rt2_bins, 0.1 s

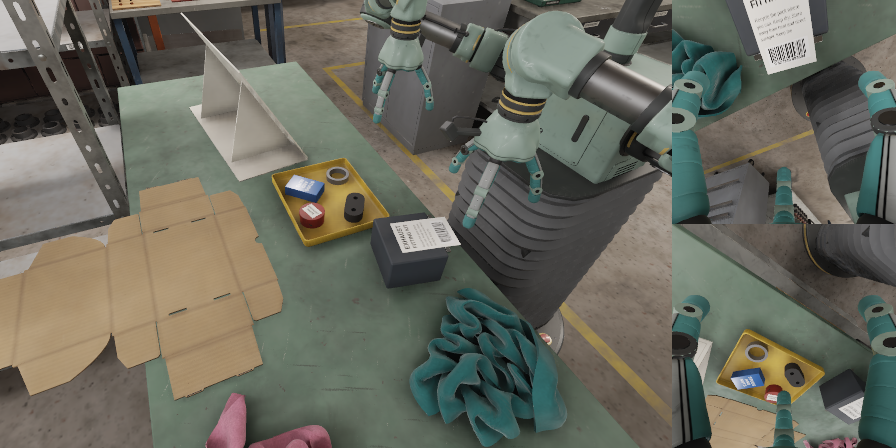R 389 -225 1032, 0 0 -100, 0 100 0, 142, tips 0 -82 147, 71 41 147, -71 41 147. L 429 123 1041, 0 0 -100, 0 -100 0, 142, tips 0 82 147, 71 -41 147, -71 -41 147. Base. Camera 895 454 1460, -34 -62 -71, -89 45 3

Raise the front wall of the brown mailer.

0 129 128 127 128 128 128 0 128 128 128 128 128 128 128 128 128 130 128 127 128 128 128 0 128 128 128 128 128 128 128 128 128 143 133 130
